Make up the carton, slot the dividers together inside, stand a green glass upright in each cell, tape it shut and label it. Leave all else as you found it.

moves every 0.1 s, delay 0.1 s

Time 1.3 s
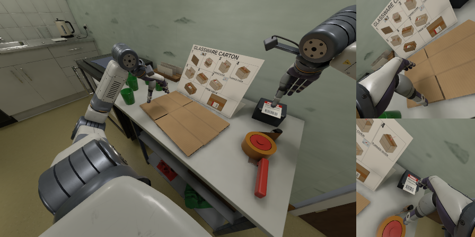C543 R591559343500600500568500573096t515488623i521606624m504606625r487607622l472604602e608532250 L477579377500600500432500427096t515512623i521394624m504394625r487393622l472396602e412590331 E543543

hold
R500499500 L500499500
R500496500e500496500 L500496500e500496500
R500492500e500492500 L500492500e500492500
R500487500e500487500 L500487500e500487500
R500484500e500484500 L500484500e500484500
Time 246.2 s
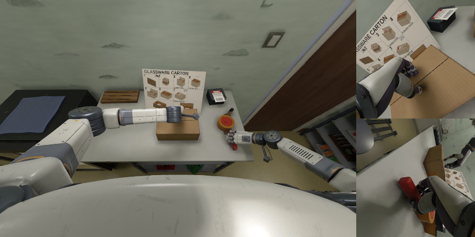C557 R590680328499587550400500498018t516534623i521567625m504567624r488566622l472567609e632590243 L504657352501600501486501401035t516477624i521427625m504426625r488424622l472422609e420593309 E500557

R500471508t500511497i499491498r500497499
R500464511i500491498l501499500
R499463512m500496499l501499500
R499464513
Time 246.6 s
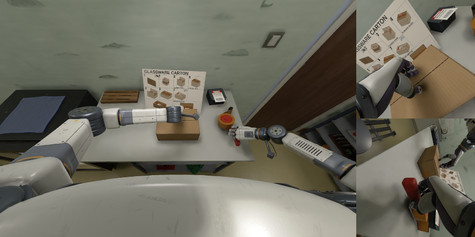C557 R590670330499587550400500498018t515533623i521565625m504567625r487567622l472565609e635584244 L504657352501600501486501401035t515477624i521427625m504426625r488424622l472422609e420593309 E500557

R500466515
R500467519t503512496i499493498m500495498e504487509
R499468521e502491511
R499470523e500496511
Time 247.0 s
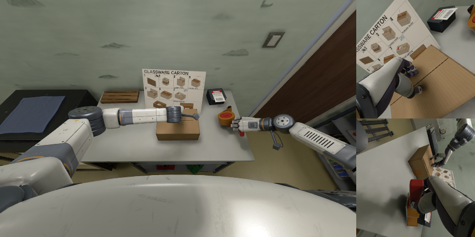C557 R590655337499587550400500498018t514533623i521565625m504568626r487563621l473564609e637577247 L504657352501600501486501401035t515477624i521427625m504426625r488424622l472422609e420593309 E500557

R499471524t504512496m500493497r500499500e498501512
R499473526e497504514
R499474527e496505516
R499477528e494507518
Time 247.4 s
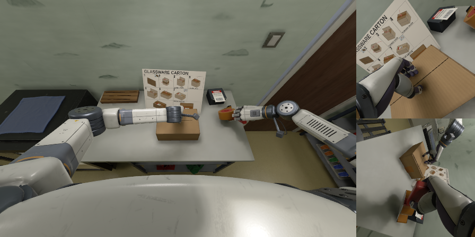C557 R590643347499587550400500498019t516533623i521565625m504568626r488562621l473564609e637577251 L504657352501600501486501401035t515477624i521427625m504426625r488424622l472422609e420593309 E500557

R499480528e493508519
R499481528e491510521
R499483526e492507520
R499490516
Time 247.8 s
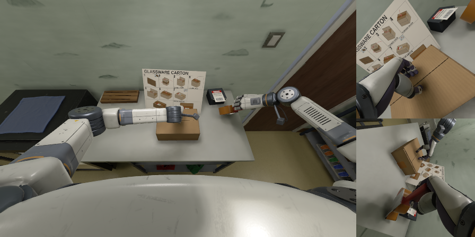C557 R590635358499587550400500498018t516533623i521565625m504568626r488562621l473564609e634580259 L504657352501600500486501401035t515477624i521427625m504426625r488424622l472422609e420593308 E500557

R499496506
R500499500
hold
hold
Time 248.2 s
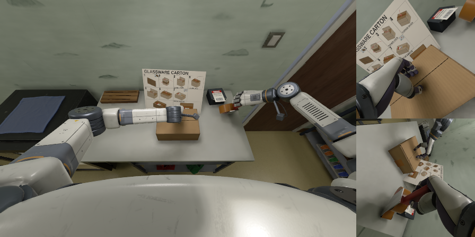C557 R590633361499587550400500498018t517533623i521565625m504568626r488562621l473564609e633581262 L504657352501600500486501401035t515477624i521427625m504426625r488424622l472422609e420593308 E500557

R500498504498500500500t502523491i500487496m500490496r500498499
R500496509495500500500t504534483i499480492m500486494r500496499
R499494514492500500500t504535482
R499494514491500500500i499478492m500485494l500499500
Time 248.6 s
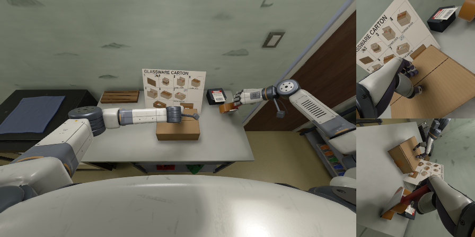C557 R590632363499589546400500498017t517535623i521565625m504567625r488559620l473564609e632581265 L504657352501600501486501401035t515477624i521427625m504426625r488424622l472422609e420593309 E500557

R499494514491500500500t503534483r500498500
R499494514492500500500r500498500
R498488515491500500500
R498480517490500500500
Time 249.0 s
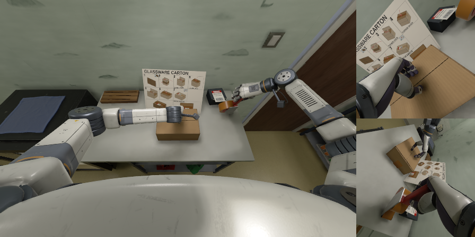C557 R589630368499594535400500497016t517535623i521565625m503567625r488557620l473563609e627583275 L504657352501600500486501401035t515477624i521427625m504426625r488424622l472422609e420593308 E500557

R488473516490500500500
R474471512491500501500
R462471508492500502500
R457471506493501502500
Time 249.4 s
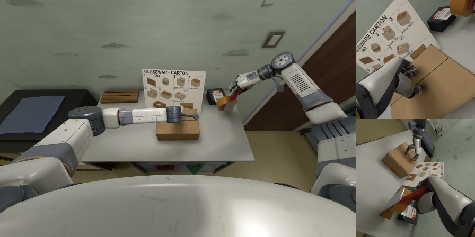C557 R583620373498598521400499497016t517535623i521565625m503567626r488556620l473563609e620580287 L504657352501600500486500401036t515478624i521427625m504426625r488424622l472422609e419593308 E500557

R455472504493501502500
R455472504493500503500t501533483i499477491m501485493r500501501e482491523
R455473504493500503500e481490523
R455473505493500503500
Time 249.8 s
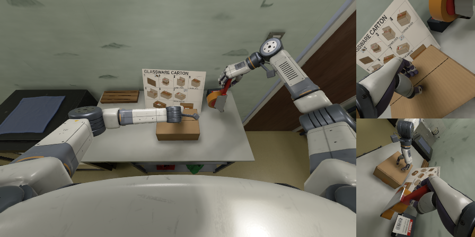C557 R565610374495599511400496498016t517535623i520565625m503567625r488557621l473563609e614578296 L504657352501600500486500401036t515478624i521427625m504426625r488424622l472422609e420593308 E500557

R454473505493500502500r500502500
R455473504493501502500
R465479503495501502500
R483489502t501533483m502485493r500497499
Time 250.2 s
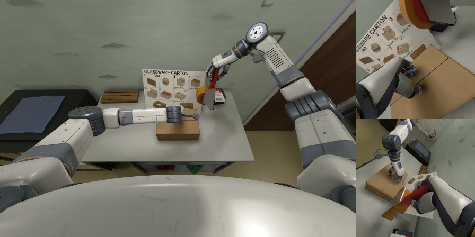C557 R546599376493600501400493500016t517535623i520565625m503567625r488559621l473563609e604574306 L504657352501600500486500401036t516478624i521427625m504426625r488424622l472422609e420593308 E500557

hold
hold
Rt500533483r500501500
R495499500
